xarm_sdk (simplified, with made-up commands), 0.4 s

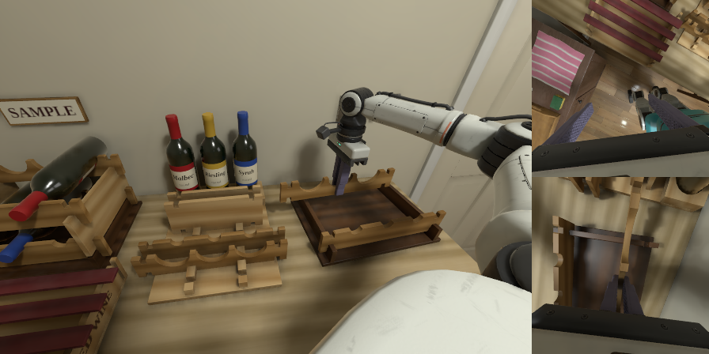R 385 -588 100, -1 1 -100, 87 -50 -1, 12. L 320 300 359, 0 0 -100, 0 -100 0, 128. Base. Head -43 34. Camera 135 -60 514, 61 -56 -56, -68 -73 0
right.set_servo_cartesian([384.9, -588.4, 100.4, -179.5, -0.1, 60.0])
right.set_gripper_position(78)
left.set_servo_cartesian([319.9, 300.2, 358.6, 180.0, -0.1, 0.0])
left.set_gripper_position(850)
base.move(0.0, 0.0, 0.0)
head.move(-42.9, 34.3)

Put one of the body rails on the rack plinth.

right.set_servo_cartesian([397.0, -661.6, 93.1, -180.0, 0.3, 59.9])
right.set_gripper_position(0)
left.set_servo_cartesian([319.9, 300.4, 358.6, 180.0, 0.0, 0.0])
base.move(-0.1, 0.0, 0.0)
